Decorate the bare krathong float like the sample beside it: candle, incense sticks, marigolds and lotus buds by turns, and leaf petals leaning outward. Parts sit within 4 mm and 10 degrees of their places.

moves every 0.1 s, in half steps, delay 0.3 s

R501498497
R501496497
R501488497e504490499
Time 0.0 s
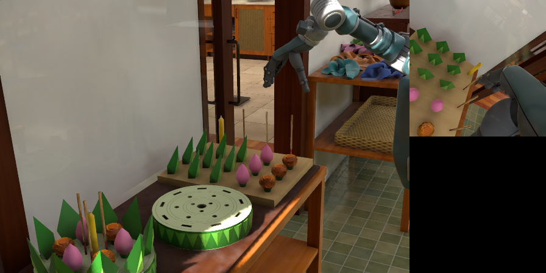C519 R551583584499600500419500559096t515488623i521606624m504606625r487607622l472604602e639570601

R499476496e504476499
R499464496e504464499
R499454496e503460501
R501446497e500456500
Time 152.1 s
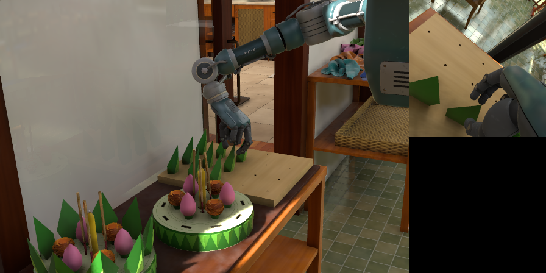C519 R514625577485599508586517452029t515525624i524568625m506569625r490541566l479540559e573543583

Rt500501500i500499500m500499500r500500499l500499500
Rt500503499i500497499m500497499
Rt499496502i501501501m500500501r500500501l500500501
Rt500501502i500497501m500496501
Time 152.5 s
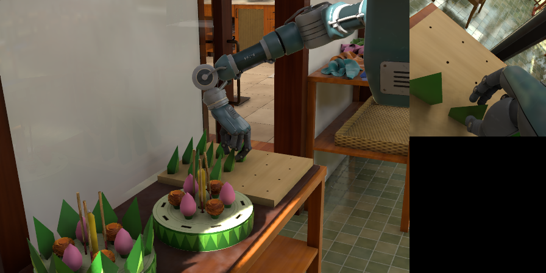C519 R514627577485599508586517452014t516534622i523562624m506563624r490540565l479539559e572544583

Rt500501501
Rt500505500i500495500m500495500
Rt500506500i500494500m500494500
Rt500505500i500494500m500495500
Rt500505500i500494500m500495500
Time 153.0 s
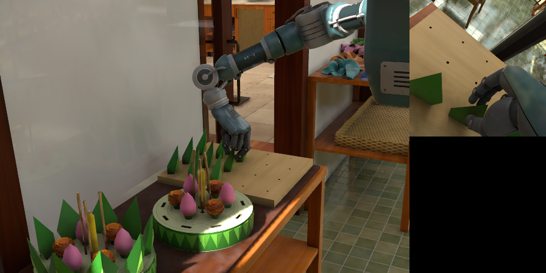C519 R514627577485599508586517452012t515533625i524560626m506560625r490540566l478539560e572544583

Rt500502499i500498499m500499499
R501496497t500506498i499498499m500498499r500500498l501500498
R501476497r500500497e500482504
R501448497t501507498i499497499m500496499l500500497
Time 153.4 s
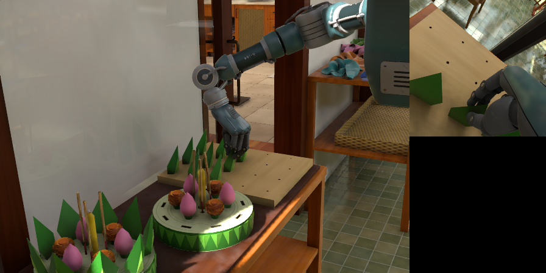C519 R514627577485599508586517452005t515536625i524555626m506556626r490540566l478539560e572544583

R500418496i500496499r500500497
R498400492500494500500
R491404478500468500500r500501498l500501498
R480422461500440500500
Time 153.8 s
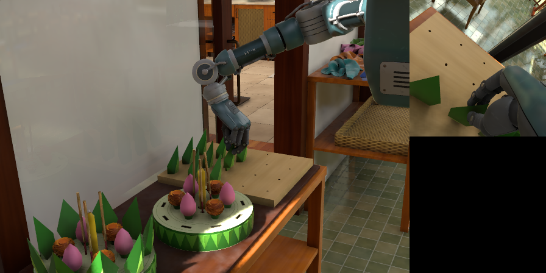C519 R514617577485599508586517452004t515536624i524555626m507555626r490540563l479539557e574538585

R472448449502422499500
R471468445502416499500
R472482444500416500500
R473488446500416500500e463470480
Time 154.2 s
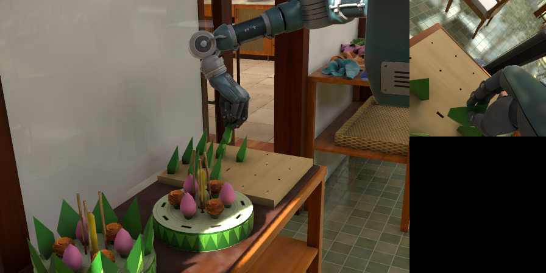C519 R511602572482598503596518479003t515536625i524554626m507555626r490541561l478540555e570530584

R473492446500416500500e460460477
R472494447500416500500e464466477
R471496445500416500500
R472496447500416500500
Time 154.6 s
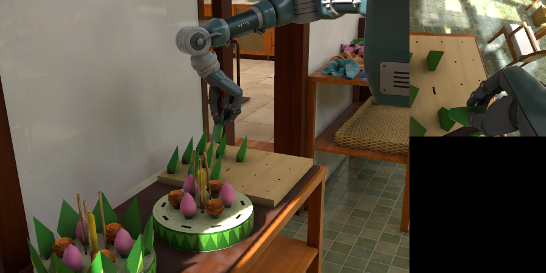C519 R504598559485598492587518546003t515536625i524554626m507555626r490541561l478540555e562524580

R471498445500416500500
R472504447500416500500
R476524452501426502500
R480544461501442502500
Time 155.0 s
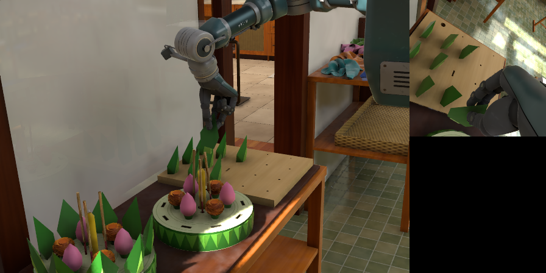C519 R499597549491598485550517585003t515536625i524554626m507555626r490541561l478540555e556521576

R490554476500466500500
R496546491e496536496
R501528497
hold
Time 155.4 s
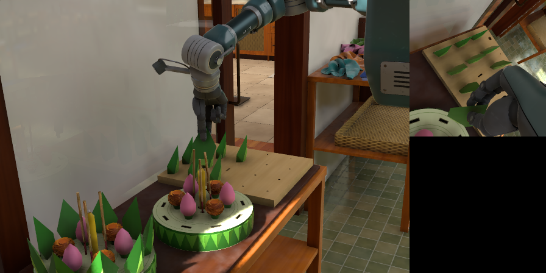C519 R494604540499599483504517598003t515536625i524554626m507555626r490541561l478540555e553523573

hold
hold
R500518496504500498500
R498536496505500497500
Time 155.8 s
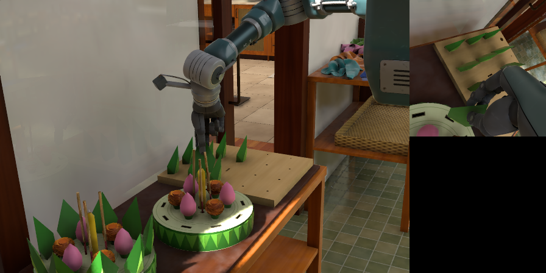C519 R494609540500598483502517598003t515536625i524554626m507555626r490541561l478540555e553526573

R498542496505500497500
R499536498
R503534496
R503528496
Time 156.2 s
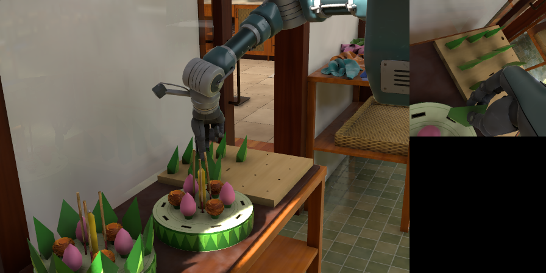C519 R494615540501599485503514599003t515536625i524554626m507555626r490541561l478540555e551530571

R501516497
R501506497
hold
hold
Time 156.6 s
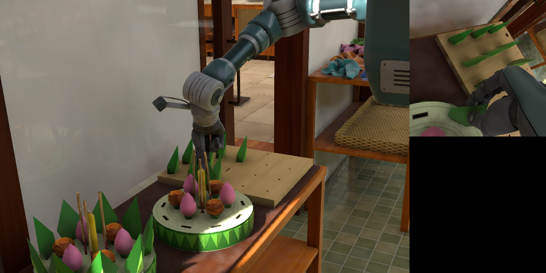C519 R494621540501599486503514599003t515536625i524554626m507555626r490541561l478540555e550533570

R501500497t501503499i499499499m500498499
Rt500499500i500499500m500499500
Ri500501500m500501500
Rt500499500i500502500m500502500
R501498497t500498500i500503500m500503500
R501496497t500497500i500503500m500503500
R501494497t500492500i500510500m500509500r500500502l500500502
R501490497t500491500i500512500m500511500r500499503
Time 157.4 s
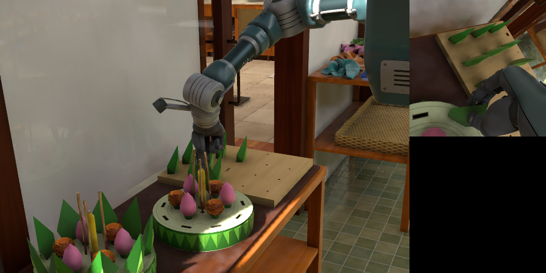C519 R494621540501599486503514599007t515535625i524556626m507557626r490541561l478540555e550533570

R501466497t500494500i500509500
R502440499500504500500r500499503l500500502
R512428516500522500500
R523432538500542500500
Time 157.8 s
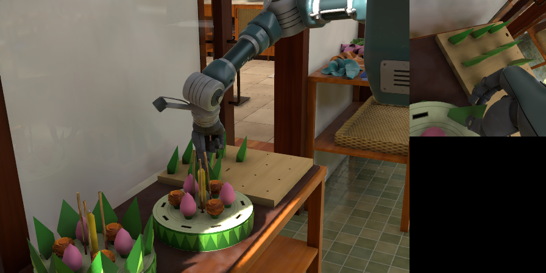C519 R494619540501599486503514599025t515527625i524566626m507567626r490541563l478540557e550531570

R536458558498564501500l501499502
R544486570498580501500
R546502575500586500500
R546504575500586500500
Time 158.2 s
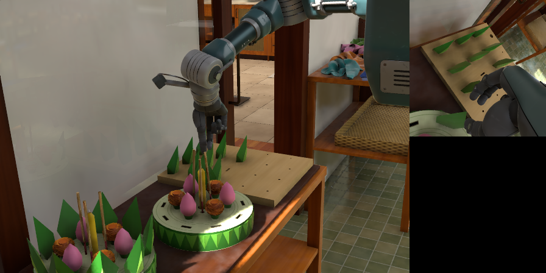C519 R497605546497599486523515596028t515525625i524568626m507569626r490540565l478540558e556526575

R545502574500586500500
R547502573500586500500
R547502573500586500500
R546502575501586502500
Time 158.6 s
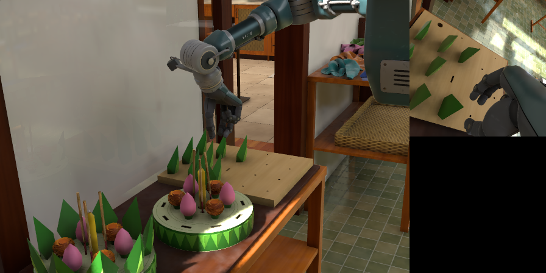C519 R506605562488599489575516564028t515525625i524568626m507569626r490540566l479539560e565529582

R545502574501586502500e551504522
R544504572501584502500e547506519
R541510569503580501500e538510514
R536524560502570499500
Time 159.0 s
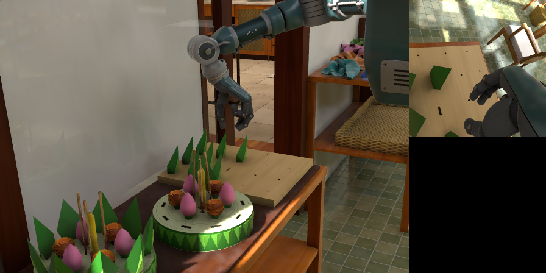C519 R517606581483599499599517498028t515525625i524568626m507569626r490540566l479539560e576531587

R522536536500544500500
R510542511
R501526497
R500508496
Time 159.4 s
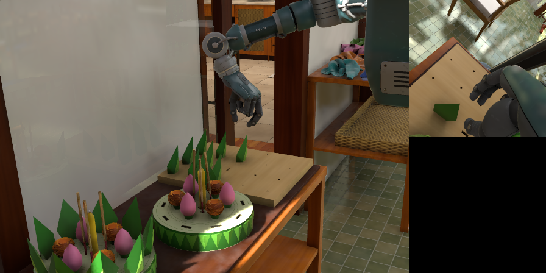C519 R524611594485599508586517452028t515525625i524568626m507569626r490540566l479539560e583534589

hold
hold
R501526497t500503500i499497500m499496500
R498552496t500506499i499496499m499496499l500500499
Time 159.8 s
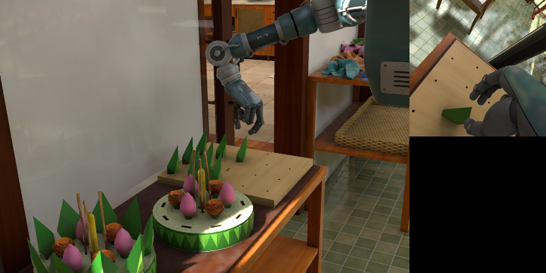C519 R524615594485599508586517452028t515525625i524568626m507569626r490540566l479539560e583535589

R500560496t500502500i500497500l500499500
R501548497i500499500l500499500
R501528497503500501500t500499500l500500501
R501510497l500501500
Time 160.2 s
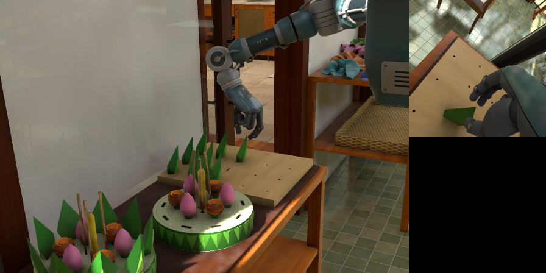C519 R523623594485599507586517452021t515529624i523565625m506565625r490540566l479539559e580539587

hold
hold
Rt500502500i500496500m500498500
Rt500505500i500494500m500496500
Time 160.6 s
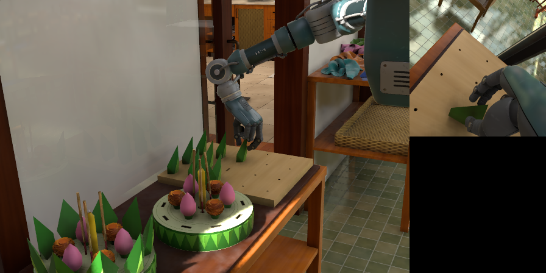C519 R524627594485598509586517452022t515528624i524565626m506565625r490540566l479539560e580541587

Ri500494500m500496500
Rt500504500i500494500m500496500
Rt500504500i500494500m500496500
Rt500504500i500494499m500496500
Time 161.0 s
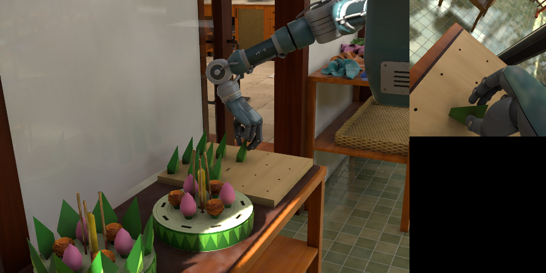C519 R523627594485598508586517452013t515533624i524559626m506561625r490540566l479539560e580541587

Rt500504500i500494499m500495500
Rt500499500i500498500m500495500
Rt500499500m500495500
Rt500503499i499498499m500500499
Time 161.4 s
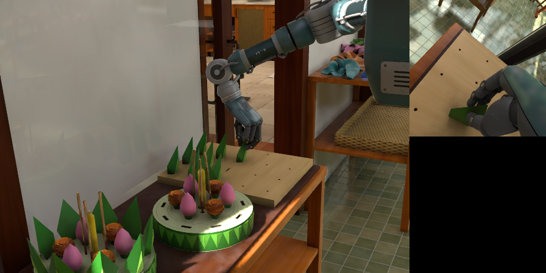C519 R523627594485598508586517452005t515535625i524554626m506557625r490540566l479539560e580541587

Rt500508498i499497499m500500499r500501499l500500499
Rr500500498l500500497
R503494496r500500497
R503476496t501505499i499496499r500500497
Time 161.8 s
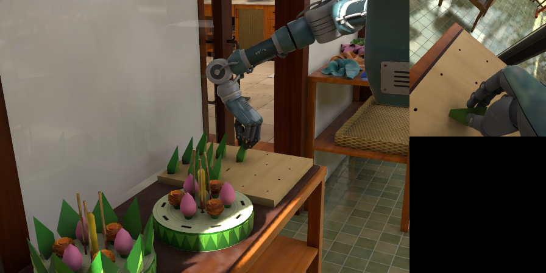C519 R523627594485598509586517452004t515535624i524554626m506556625r490540565l479539559e580541587

R499454494500498500500m500498499l500501498
R497436479500490500500
R495430458500476500500r499501499
R488444426500454500500
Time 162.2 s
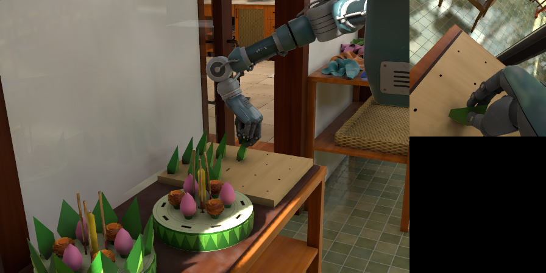C519 R523623594485598508586518453004t515536625i524554626m506556625r490540562l478540556e581539587

R482462400500438500500
R477472386499430498500e458482487
R477474386499426498500e452478484
R477474386500426500500e450484480
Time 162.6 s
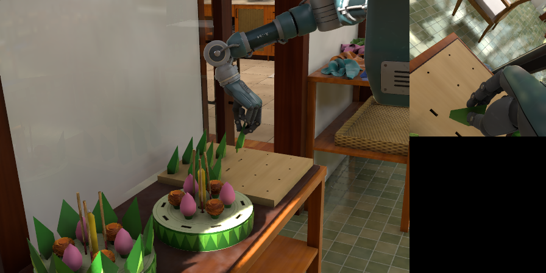C519 R521611580482598503596518480004t515536625i524553626m506556625r490541561l478541555e580533588

R479474385500428500500e442488473
R479472385500428500500
R478476388500430500500
R482494400500438500500
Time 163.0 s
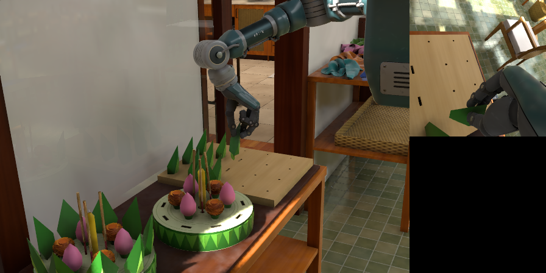C519 R516605553484598493590517539004t515536625i524553626m506556625r490541561l478541555e569530584

R484512419500448500500
R492528453500470500500
R497536481
R501526497
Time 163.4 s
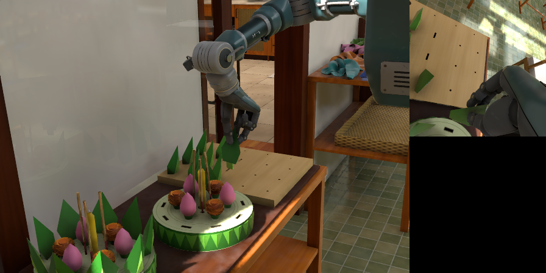C519 R512604535488599488568517571004t515536625i524553626m506556625r490541561l478541555e556529576

R502508499498500501500
hold
hold
R498508496503512501500
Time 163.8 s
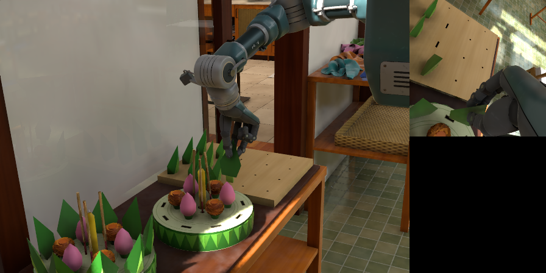C519 R512609533488598487565518574004t515536625i524553626m506556625r490541561l478541555e555532574

R499520498505520502500
R499528498505516502500
R501530497
R501530497500502500500
